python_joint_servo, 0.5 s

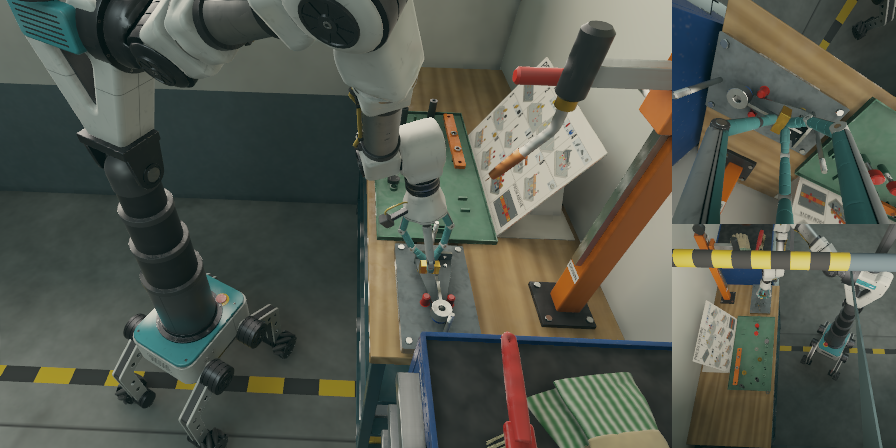R joints 28 124 -89 133 49 -31 14, 172 -633 870, 8 -21 -97, 89 45 -2, 11, tips 0 -18 199, 7 6 197, -6 6 198. Torso joints 399. Base. Camera -433 -735 1583, 61 33 -72, 49 -87 2
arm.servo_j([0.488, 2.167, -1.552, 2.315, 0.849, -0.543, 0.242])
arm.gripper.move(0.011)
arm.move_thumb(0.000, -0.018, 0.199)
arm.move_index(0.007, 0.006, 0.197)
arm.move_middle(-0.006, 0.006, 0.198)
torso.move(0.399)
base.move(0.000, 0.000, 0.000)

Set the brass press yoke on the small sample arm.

arm.servo_j([0.456, 2.149, -1.527, 2.255, 0.897, -0.516, 0.198])
arm.gripper.move(0.000)
arm.move_thumb(0.000, -0.003, 0.195)
arm.move_index(0.007, -0.004, 0.196)
arm.move_middle(-0.008, -0.004, 0.196)
